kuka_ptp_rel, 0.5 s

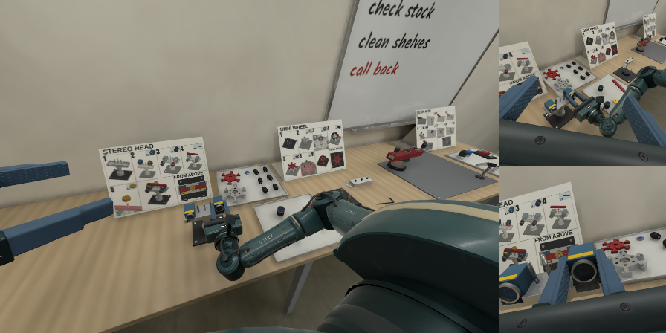R joints 48 36 -96 107 -42 -94 -72, 511 -172 143, 97 -25 0, -25 -97 0, 33. L joints 48 29 -12 142 -105 83 11, 359 57 451, 45 -84 -31, -89 -44 -10, 110. Torso joints 448. Base. Camera 104 -47 594, 70 -44 -56, -53 -85 0

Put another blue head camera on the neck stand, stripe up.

R: PTP_REL {A1 -0.90, A2 -0.63, A3 -0.32, A4 -2.02, A5 -0.75, A6 0.54, A7 1.35}
R: GRIP(0.0)
